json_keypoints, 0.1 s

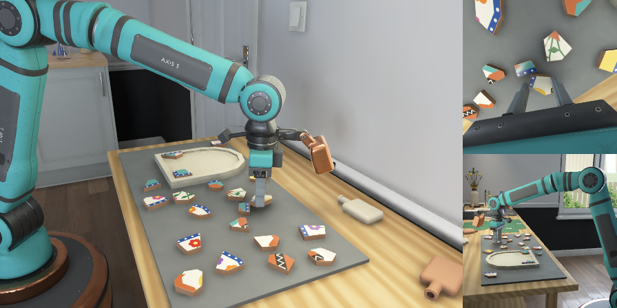R 405 -658 820, 0 0 -100, 82 57 0, 45. Camera -158 -1074 1204, 69 62 -38, 67 -75 0
{"arm": {"points": [404.5, -658.4, 940.4, 378.1, -677.1, 820.3, 431.8, -639.8, 820.5]}}

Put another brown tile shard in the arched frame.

{"arm": {"points": [404.1, -652.9, 956.7, 379.6, -671.1, 836.6, 429.2, -634.7, 836.8]}}
